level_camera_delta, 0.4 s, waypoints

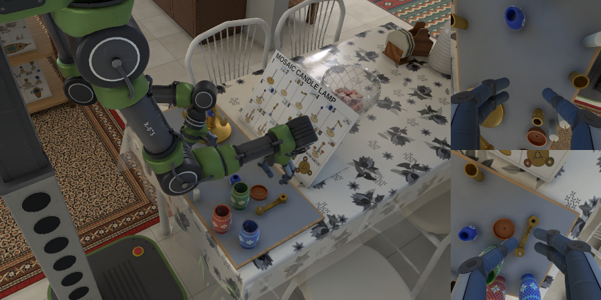R 192 997 854, 14 99 6, 88 -10 -47, 23, tips 0 -21 145, 12 20 147, -12 20 146. L -42 1027 970, 19 97 15, -74 24 -63, 49, tips 0 33 145, 12 -32 147, -12 -33 147. Base. Camera 1892, 2 72 69, 100 -3 0

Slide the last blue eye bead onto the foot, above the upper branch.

R505553481497550518499t500500500i500500500m500500500 L522504492490438523501t500500500i500500500m500499500 B500500500
